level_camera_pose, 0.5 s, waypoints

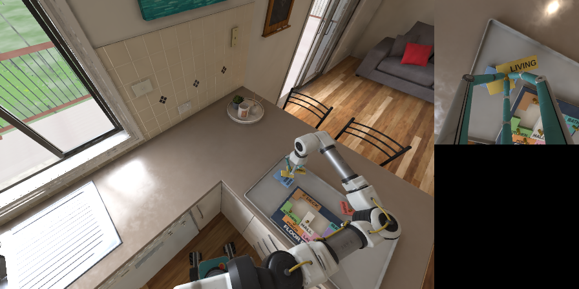R 437 878 469, 14 99 8, 58 -2 -81, 7, tips 0 -11 198, 9 5 199, -8 5 199. Base. Camera 959, 0 80 60, 100 1 0
R609719367514599508558498419007t500500500i500500500m500500500 B500500500

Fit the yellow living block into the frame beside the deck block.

R613719333515599499510498401004t500513495i482489492m518489492
